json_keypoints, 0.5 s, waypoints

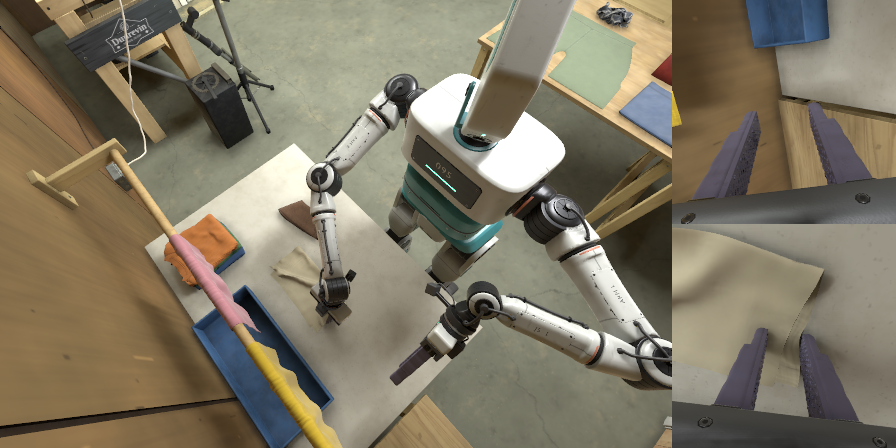R 544 6 15, 18 -5 -98, -6 100 -6, 33. L 504 270 288, 77 2 -64, -64 -2 -77, 49. Base. Camera 611 214 1152, -24 -35 -91, -78 62 -4
{"right": {"points": [523.2, 12.5, 133.4, 546.1, -20.0, 17.1, 542.7, 32.9, 13.8]}, "left": {"points": [412.2, 266.9, 364.7, 481.9, 268.8, 261.0, 526.4, 270.5, 314.2]}, "base": [0.0, 0.0, 0.000]}

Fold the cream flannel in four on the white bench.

{"right": {"points": [524.9, 2.4, 129.0, 547.1, -22.6, 12.4, 544.8, 13.3, 9.8]}, "left": {"points": [412.7, 266.6, 364.5, 482.3, 268.6, 260.9, 526.9, 270.2, 314.0]}, "base": [0.0, -0.1, 0.000]}
